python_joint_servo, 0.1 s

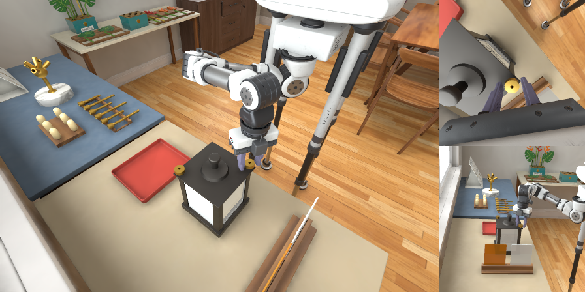R joints 48 101 -70 114 -71 103 -167, 647 77 209, 0 0 -100, -84 55 0, 38. Torso joints 538. Base. Camera 995 247 662, -55 -43 -71, -61 79 -1
arm.servo_j([0.841, 1.769, -1.221, 1.994, -1.235, 1.799, -2.907])
arm.gripper.move(0.038)
torso.move(0.538)
base.move(0.000, 0.000, 0.000)

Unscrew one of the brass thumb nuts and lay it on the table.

arm.servo_j([0.860, 1.815, -1.250, 1.999, -1.207, 1.749, -2.525])
